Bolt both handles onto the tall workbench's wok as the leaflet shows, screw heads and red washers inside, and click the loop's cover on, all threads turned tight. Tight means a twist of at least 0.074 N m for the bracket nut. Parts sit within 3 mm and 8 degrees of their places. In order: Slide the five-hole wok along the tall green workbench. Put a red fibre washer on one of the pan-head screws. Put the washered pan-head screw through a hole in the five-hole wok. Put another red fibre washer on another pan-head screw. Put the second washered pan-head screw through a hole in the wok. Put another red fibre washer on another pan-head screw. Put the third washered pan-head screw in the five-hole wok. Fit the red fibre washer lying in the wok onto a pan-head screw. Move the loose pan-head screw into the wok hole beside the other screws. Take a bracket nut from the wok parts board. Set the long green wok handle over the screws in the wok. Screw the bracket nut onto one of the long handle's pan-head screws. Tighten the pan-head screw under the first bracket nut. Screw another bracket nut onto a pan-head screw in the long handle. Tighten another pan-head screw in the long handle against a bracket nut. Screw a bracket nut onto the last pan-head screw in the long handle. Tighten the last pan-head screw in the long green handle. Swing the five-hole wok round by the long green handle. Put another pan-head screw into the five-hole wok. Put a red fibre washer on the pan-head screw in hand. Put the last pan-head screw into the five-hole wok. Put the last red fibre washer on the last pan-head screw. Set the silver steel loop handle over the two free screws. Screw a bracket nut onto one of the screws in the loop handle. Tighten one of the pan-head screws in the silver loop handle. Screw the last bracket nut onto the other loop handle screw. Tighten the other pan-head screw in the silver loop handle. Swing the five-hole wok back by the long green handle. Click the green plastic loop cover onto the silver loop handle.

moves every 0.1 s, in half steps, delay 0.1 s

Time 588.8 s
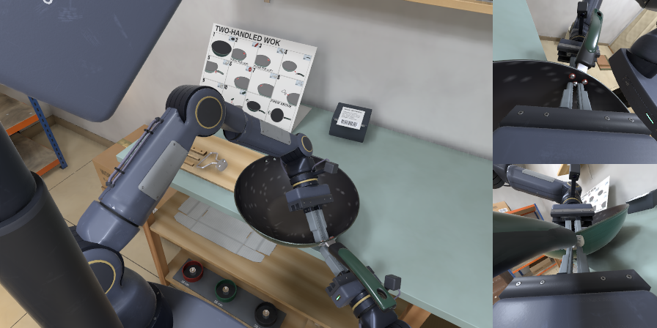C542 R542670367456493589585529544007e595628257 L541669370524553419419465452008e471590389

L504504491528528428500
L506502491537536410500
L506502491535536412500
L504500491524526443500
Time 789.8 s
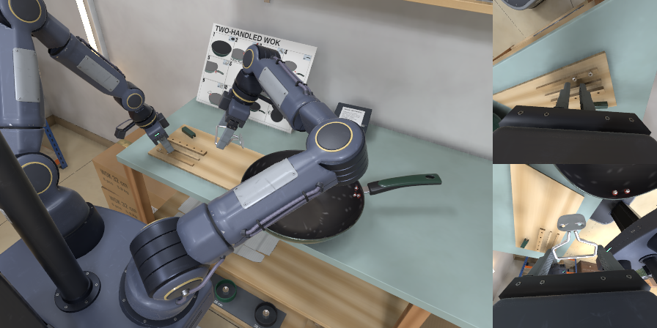C542 R479639433456590500500500400084e534592361 L434677465531593517452500587018e379557430

L499506496
L502504500
L500504500
L498504500
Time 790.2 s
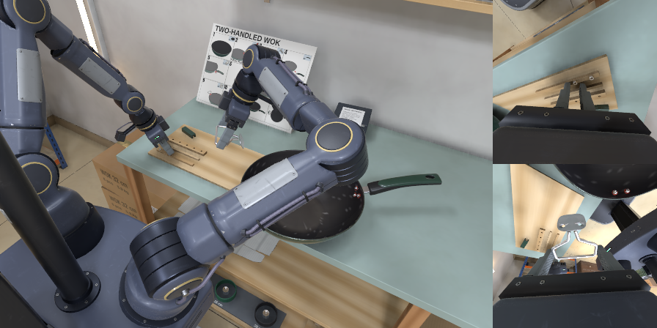C542 R479639432456590500500500400084e534592360 L434678465531593517452500587018e380558431

L498504498
hold
hold
L500498498
L500496498500500500494
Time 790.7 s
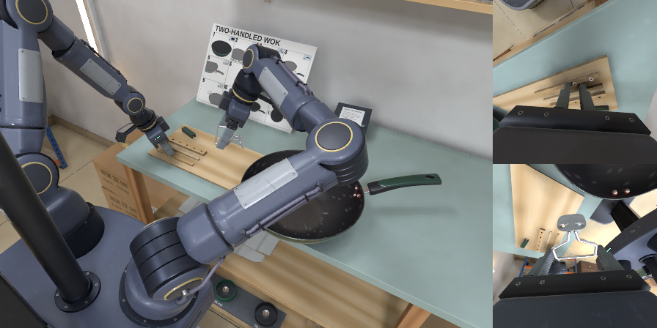C542 R479639432456590500500500400084e534592360 L434679465531593517452500587018e380558432

hold
hold
hold
L500500498500500500495
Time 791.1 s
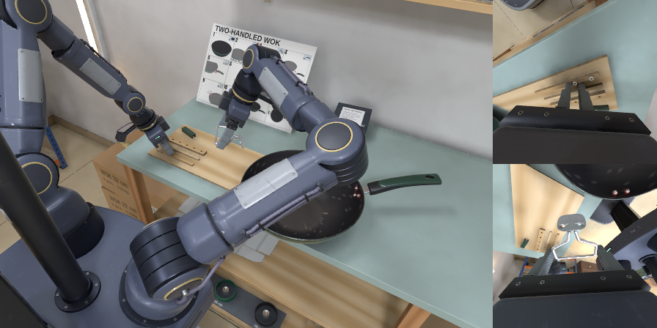C542 R479639432456590500500500400084e534592360 L434679465531593517452500587012e380558431

hold
L498498498500500500497
L498498498
hold
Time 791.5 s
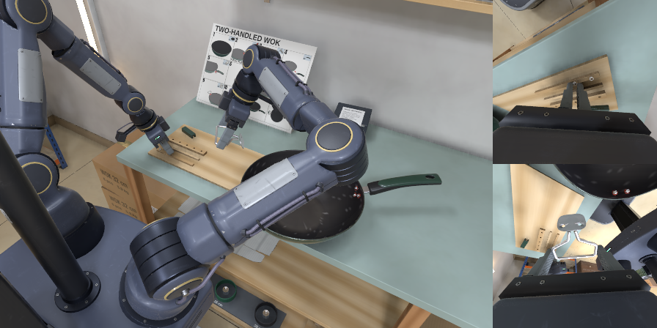C542 R479639432456590500500500400084e534592360 L434679465531593517452500587007e380558432

hold
L500492498
L500482498
L500468498
L496454501
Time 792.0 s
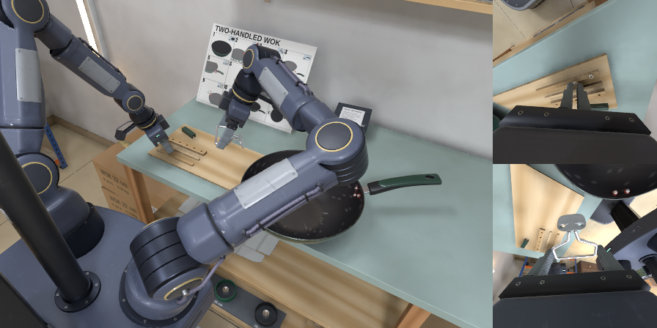C542 R479639432456590499500499400084e534592361 L434677465531593517452500587007e379557431

L487438504501502496500
L475426511503506491500
L455420518506510487500
L438416527509514482500
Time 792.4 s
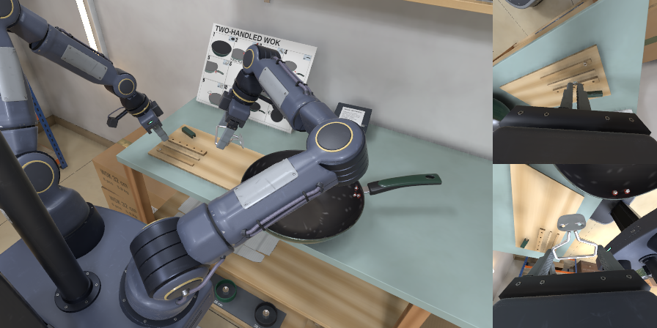C542 R479639432456590500500500400084e534592360 L431664466535592518454501589007e369554424

L426416532510516478500
L430420531508516478500
L444434526509514482500
L461452519508510486500
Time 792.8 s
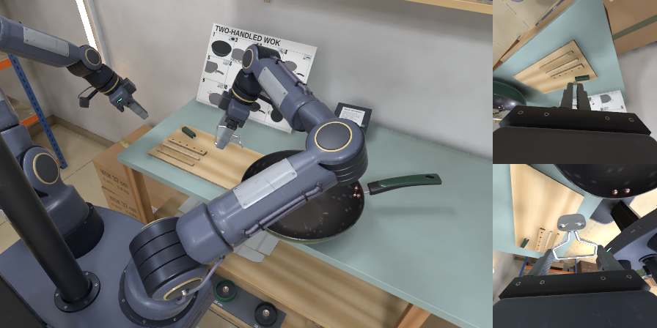C542 R479639432456590500500500400084e534592361 L417647472550585519463501593007e352551411

L477474510
hold
hold
hold
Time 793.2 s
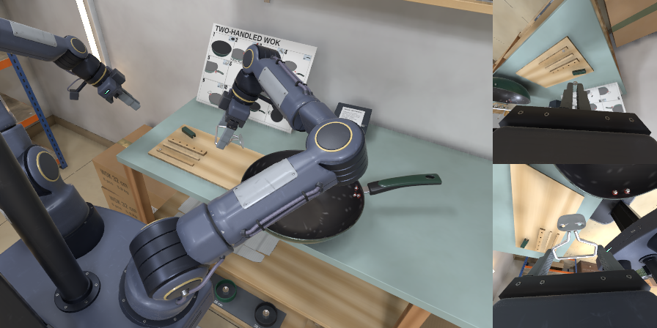C542 R479639433456590499500499400084e534592361 L413643474554582519466500594007e350550406

hold
hold
L497502496
hold
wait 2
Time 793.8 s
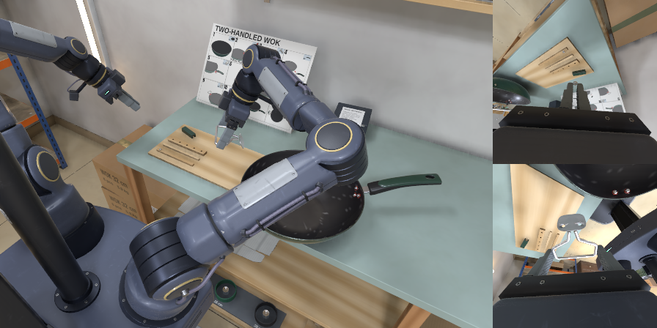C542 R479639433456590500500500400084e534592361 L413643474554582519466500594007e350550407

B498497500
B494486500
B487472499
B481458498
B477450498
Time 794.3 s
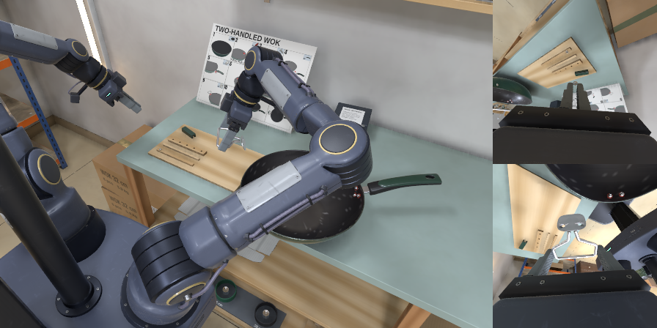C542 R481639429457590499500499400084e538592356 L416643470554582519466500594007e353550402

B476447499
B478452499
B482460498
B488473499
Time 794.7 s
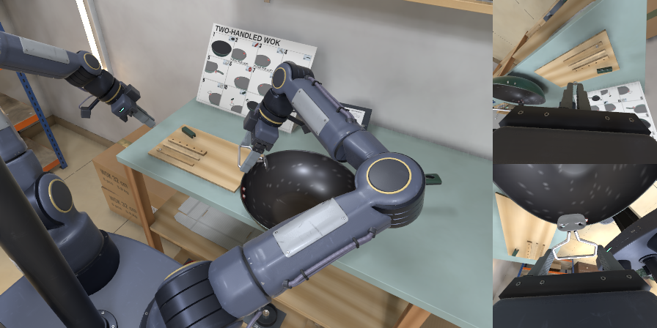C542 R496639408456590500500500400084e551592337 L430643451554582519467500594007e367550383

hold
hold
hold
hold
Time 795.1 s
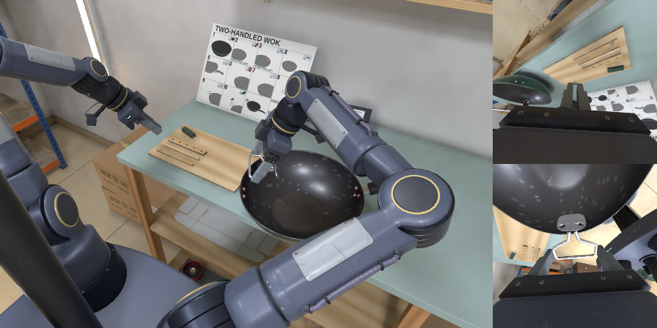C542 R500639403456590500499500400084e555592331 L435643445554582519467500594007e371550378

hold
hold
hold
hold
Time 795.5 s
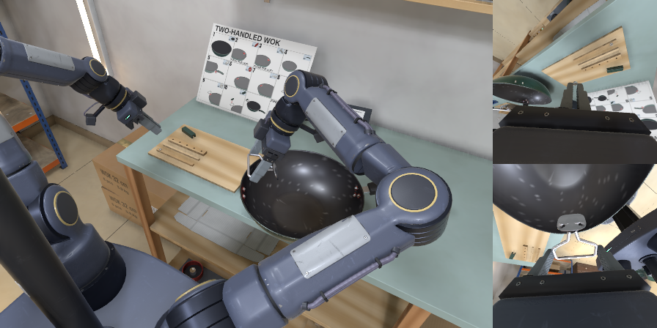C542 R500639403456590500499500400084e555592330 L435643445554582519467500594007e371550378

L506498491490490492500
L513498481481478483500
L520498474472468479500
L523496469467462475500
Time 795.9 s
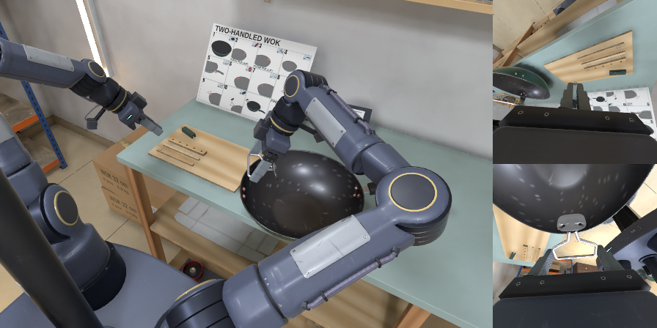C542 R500639403456590500499499400084e555592330 L436643443558579518458511590007e371550377

L525496467464462472500
L525496467462462470500
L525498469459464473500
L527498469457464473500
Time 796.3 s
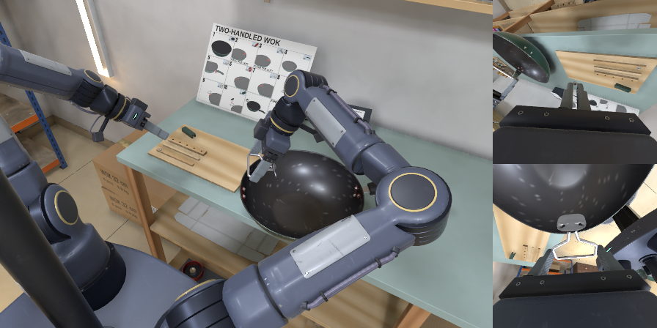C542 R500639403456590500499499400084e555592330 L442643437569571515441542569007e371550376

L527496469457466473500
L525496467457468473500
L525496467455470474500
L525496469453470474500
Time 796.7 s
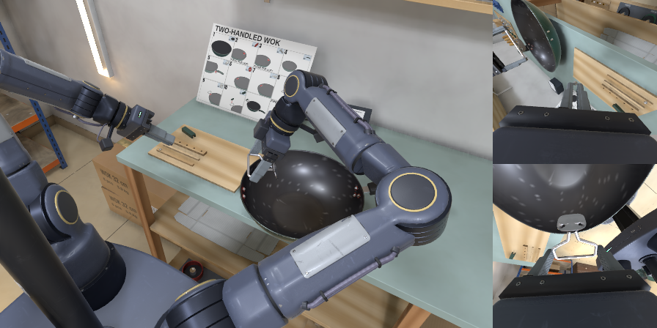C542 R500639403456590500499500400084e555592330 L447642431578562512439570537007e371550377

L525496469451470474500
L523496467451472474500
L523496467451476476500
L523496467449478477500
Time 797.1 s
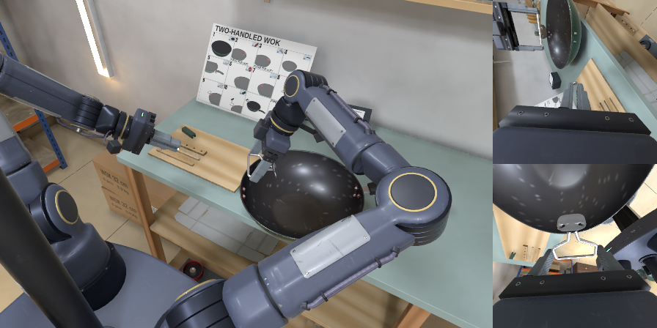C542 R500639403456590500499500400084e555592330 L452642425586550510450586498007e370551380

L525496467447478477500
L525496469447478477500
L523496469449482477500
L523494469447484477500
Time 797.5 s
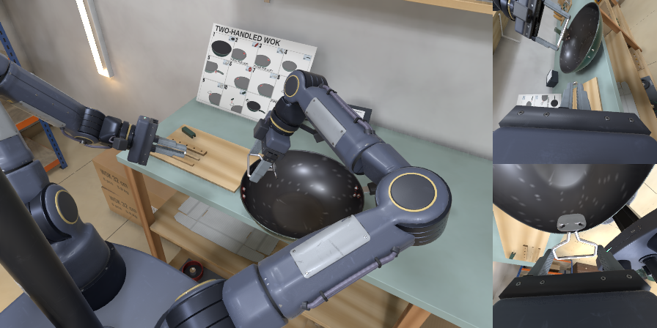C542 R500639403456590500499500400084e555592330 L457641419592539507468585458007e369553385

L523496467445484477500
L523496467445486479500
L523496467445488477500e490532546
L523494469445490479500e491536550
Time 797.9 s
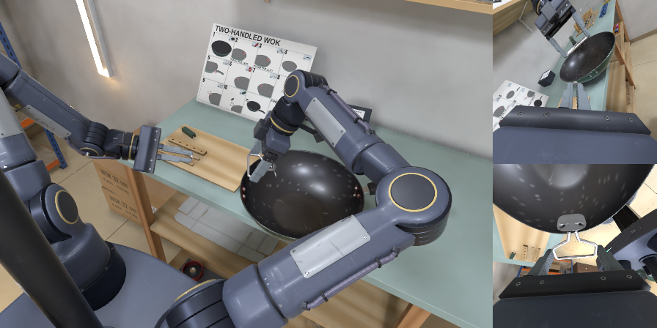C542 R500639403456590500499500400084e555592330 L462640413597526505486565426007e368558393

L521494470444492480500e493538552
L521496468444494480500e497542553
L521496468444496480500e498552555
R496498499 L521498470445498479500e500554559
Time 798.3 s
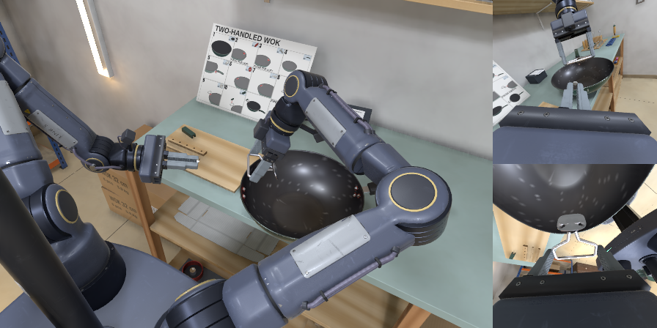C542 R500639403456590500499500400084e555592330 L467640406599512502498532405007e367565403

R472498501 L518504474454500484500e502556557
R443498502 L515516479463500486500
R419496504 L506532489481500493500
R406498507 L501546494491500497500
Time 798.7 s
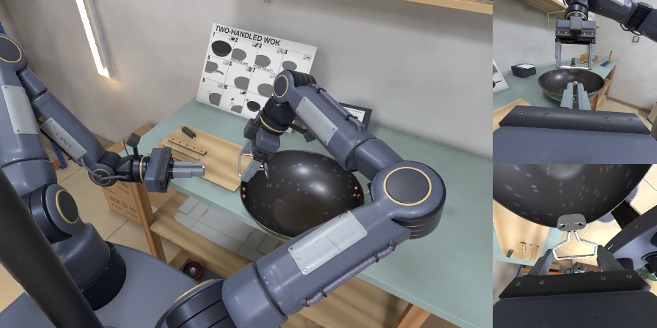C542 R493639403457590500499499400084e554591333 L471642402600501501501502400007e367577415

R402502508 L499556496
R412510506e472500550 L500558498
R440526503 L500558498
R465544500 L500558498
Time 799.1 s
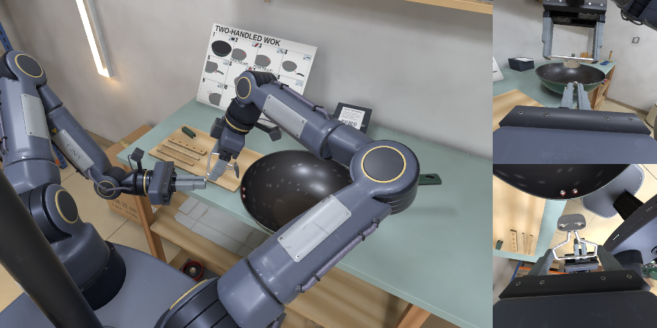C542 R474640405457590500500499400084e548589342 L471653402600501501501500400007e368591424

R487554498 L502558498
R498550498 L504554497
R502540498 L514542498
R502526498 L526530497
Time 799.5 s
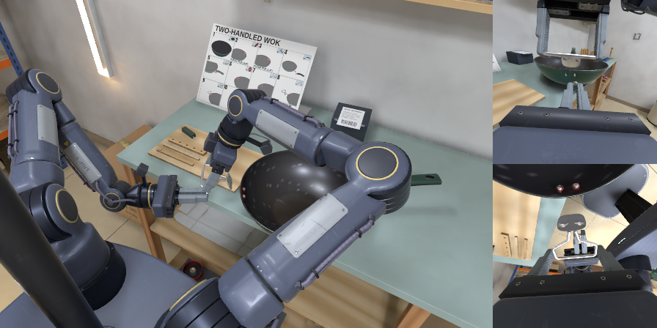C542 R471651405456590500500499400084e547593345 L471665402600501501501500400007e369605430

L540516497
R500504498 L548506497
R500498498 L542500498
L532498496
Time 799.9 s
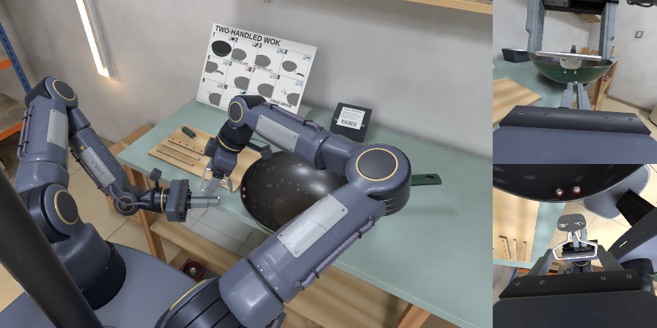C542 R471654405456590500499499400084e548594346 L480668402600501501501500400007e376612434

L518498497
hold
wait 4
R502498498 L500498500
hold
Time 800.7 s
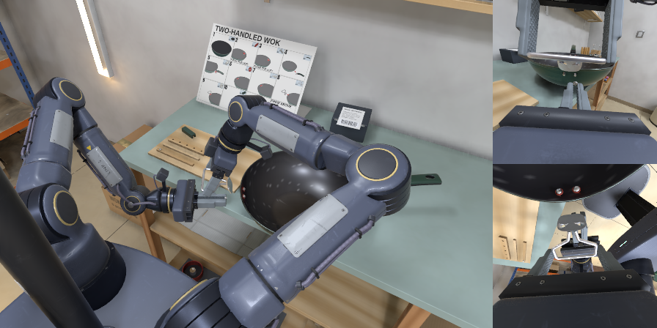C542 R471654405456590500499500400084e548594346 L483668402600501501501500400007e379613435

hold
hold
R504506497
R508514499
R512520498
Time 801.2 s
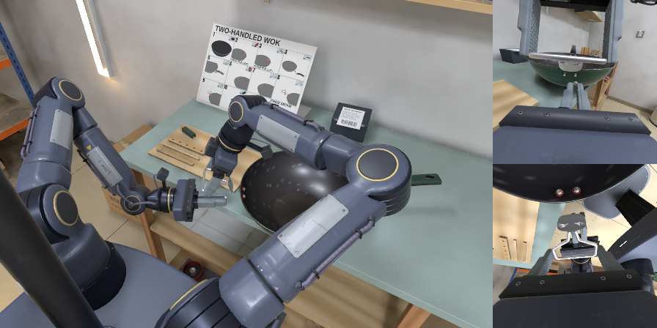C542 R472654405456590500499500400084e548594346 L483668402600501501501500400007e379613435

R514522498
R514522498e510520498
R514522498
R514520498500498500500
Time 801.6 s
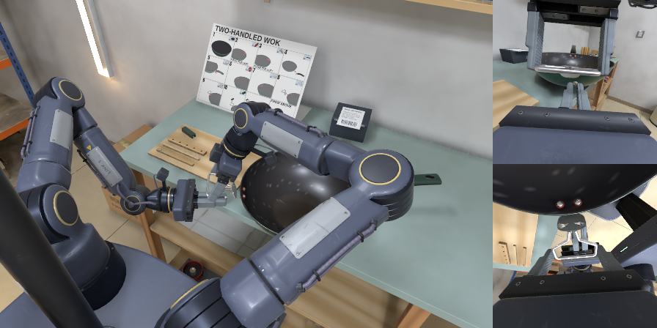C542 R474658405456590500500500400084e550597345 L483668402600501501501500400007e379613435

R514520499
R510512498
R504506497
R501500496
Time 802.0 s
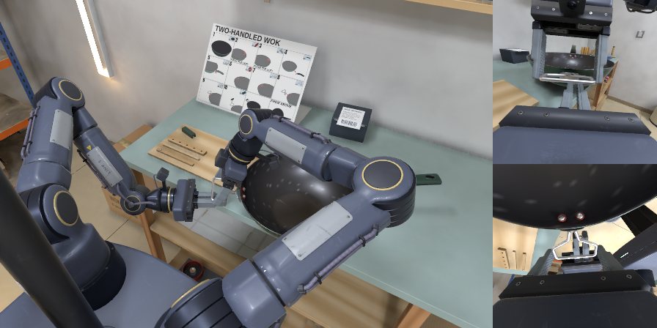C542 R477662405456590499500499400084e551600345 L483668402600501501501500400007e379613435

R502498498
hold
R502498500
hold
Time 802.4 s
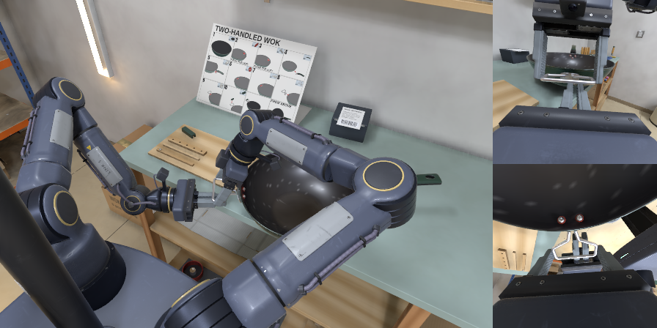C542 R477663405456590499500500400084e551600344 L483668402600501501501500400007e379613435

R500500498
hold
hold
R500496498
R500496498502502500500
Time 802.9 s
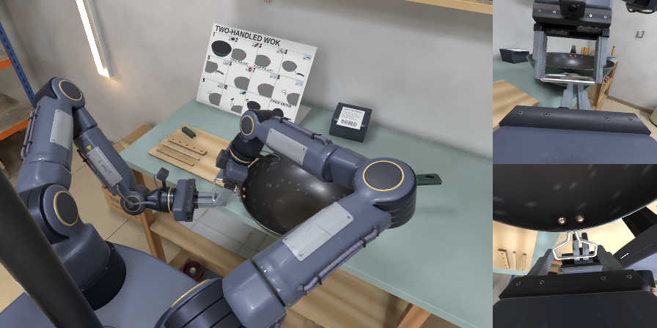C542 R478663405456590499500500400084e551600344 L483668402600501501501500400007e379613435

hold
hold
R502500500
hold
